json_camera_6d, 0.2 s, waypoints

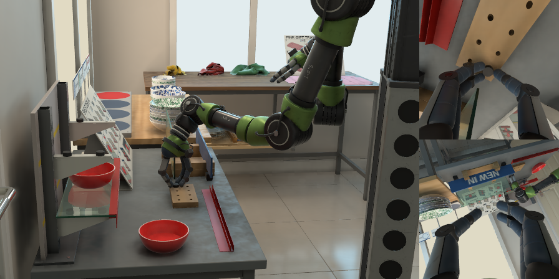R 248 -228 2002, -75 61 -26, 29 -4 -95, 25, tips 0 -22 145, 12 21 146, -12 20 146. L -108 134 1691, -2 96 27, -84 13 -52, 14, tips 0 16 145, 12 -15 147, -12 -15 147. Base. Camera 591, 2 -96 -28
{"right": {"position": [0.248, -0.228, 2.002], "rotation": [0.596, 0.789, 0.151, 0.294, -0.039, -0.955], "gripper": 0.025, "thumb": [0.000, -0.022, 0.145], "index": [0.012, 0.021, 0.146], "middle": [-0.012, 0.020, 0.146]}, "left": {"position": [-0.108, 0.134, 1.691], "rotation": [0.539, 0.242, -0.807, -0.842, 0.131, -0.523], "gripper": 0.014, "thumb": [0.000, 0.016, 0.145], "index": [0.012, -0.015, 0.147], "middle": [-0.012, -0.015, 0.147]}, "base": [0.000, 0.000, 0.000]}

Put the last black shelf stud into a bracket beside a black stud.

{"right": {"position": [0.248, -0.228, 2.003], "rotation": [0.596, 0.789, 0.151, 0.294, -0.039, -0.955], "gripper": 0.025, "thumb": [0.000, -0.022, 0.145], "index": [0.012, 0.021, 0.146], "middle": [-0.012, 0.020, 0.146]}, "left": {"position": [-0.108, 0.135, 1.691], "rotation": [0.539, 0.241, -0.807, -0.842, 0.132, -0.523], "gripper": 0.000, "thumb": [0.000, 0.014, 0.145], "index": [0.012, -0.012, 0.147], "middle": [-0.012, -0.012, 0.146]}, "base": [0.000, 0.000, 0.000]}
